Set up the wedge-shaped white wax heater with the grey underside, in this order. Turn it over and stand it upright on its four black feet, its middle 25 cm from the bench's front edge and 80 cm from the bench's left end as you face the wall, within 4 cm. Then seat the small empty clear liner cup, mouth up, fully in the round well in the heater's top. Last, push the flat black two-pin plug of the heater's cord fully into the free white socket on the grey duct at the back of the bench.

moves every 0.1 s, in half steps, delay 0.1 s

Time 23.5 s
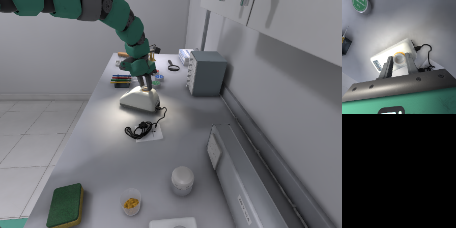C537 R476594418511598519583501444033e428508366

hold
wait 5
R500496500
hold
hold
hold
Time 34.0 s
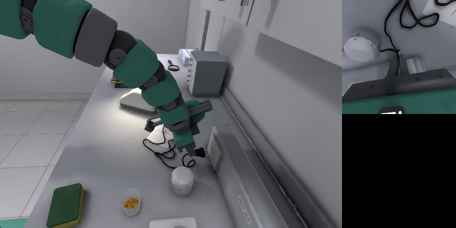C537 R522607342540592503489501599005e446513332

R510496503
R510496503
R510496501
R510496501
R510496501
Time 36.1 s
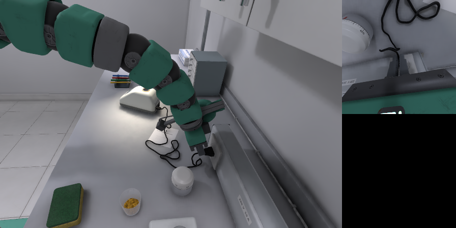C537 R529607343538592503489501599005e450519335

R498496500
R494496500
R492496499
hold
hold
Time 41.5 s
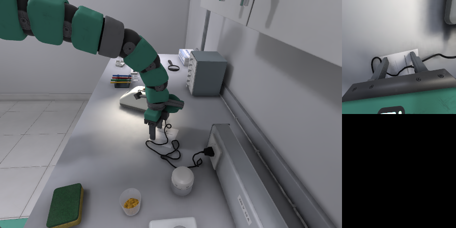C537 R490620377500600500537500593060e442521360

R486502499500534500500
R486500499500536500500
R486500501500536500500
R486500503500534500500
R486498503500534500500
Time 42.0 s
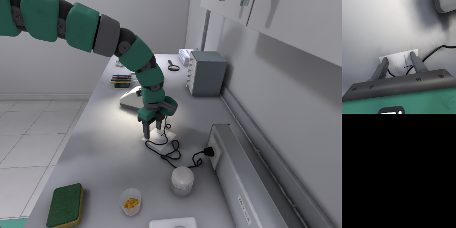C537 R487620377500600500564500577060e439520360

R486498503500536500500
R488498505500536500500
R488500505500534500500
R488500505500534500500
R485500507500534500500
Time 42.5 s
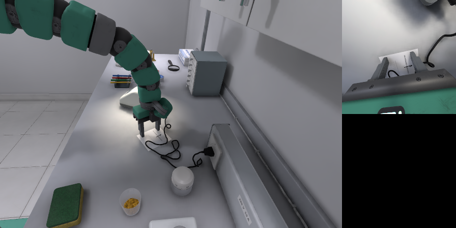C537 R484620378500600501585500553060e436519361

R487500507500534500500
R487500507500534500500
R489500509500534500500
R489500509500534500500
R491500507500528500500
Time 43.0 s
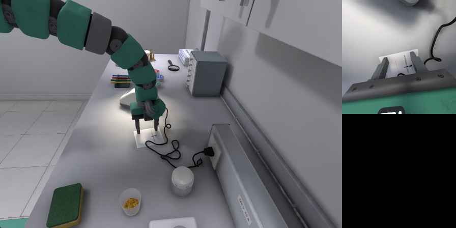C537 R481620380500600501597500523060e433520363

R494500506500520500500
hold
hold
hold
hold
hold
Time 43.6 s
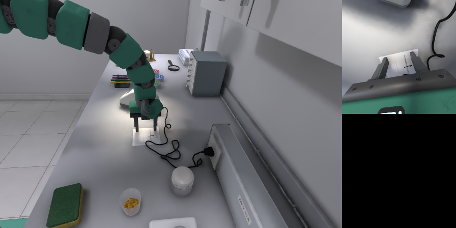C537 R480620380500600501599500514060e432520364

R498490500500500500540
R498480500500500500540
R496460496500500500540
R491444489500500500528
R481424483
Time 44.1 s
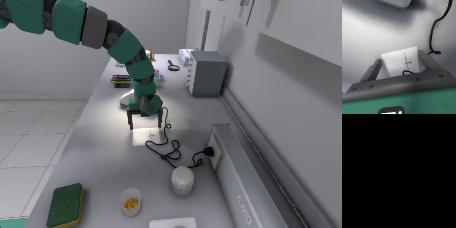C537 R479613379500600501599500514101e431514362

R472414476
R466412472
R466416470
R474436476
R485456485498500502500
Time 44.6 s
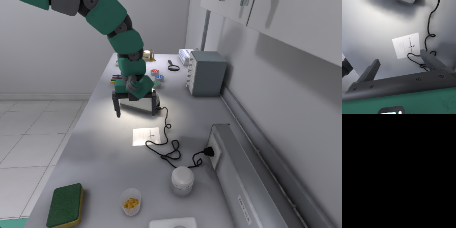C537 R472592373501600501599499514110e426494349

R490480493
R494490498
hold
hold
hold
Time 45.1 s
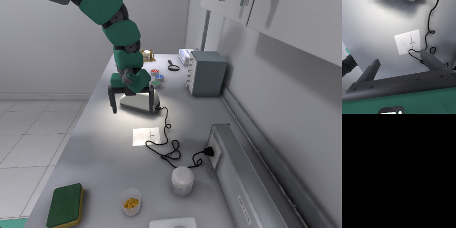C537 R471590372500600500599500514110e425492348

hold
hold
hold
hold
hold
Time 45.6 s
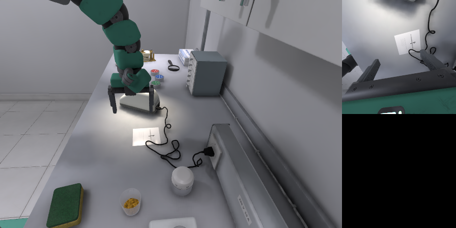C537 R471590372500600500599500514110e425492348

done
